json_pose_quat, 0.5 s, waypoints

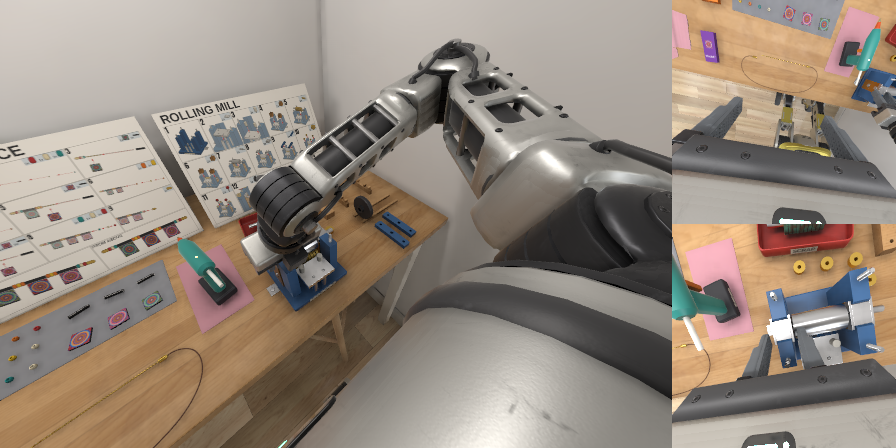R 361 -133 108, 38 0 -93, 0 -100 0, 36. L 342 207 351, 0 0 -100, 0 -100 0, 110. Base. Head -40 46. Camera 102 -52 464, 53 -45 -72, -64 -77 0
{"right": {"position": [0.361, -0.133, 0.108], "rotation": [0.001, 0.981, 0.000, 0.193], "gripper": 0.036}, "left": {"position": [0.342, 0.207, 0.351], "rotation": [0.000, 1.000, 0.001, 0.000], "gripper": 0.110}, "base": [0.000, 0.000, 0.000], "head": [-0.699, 0.804]}

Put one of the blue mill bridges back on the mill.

{"right": {"position": [0.361, -0.136, 0.138], "rotation": [0.003, 0.981, -0.005, 0.193]}}
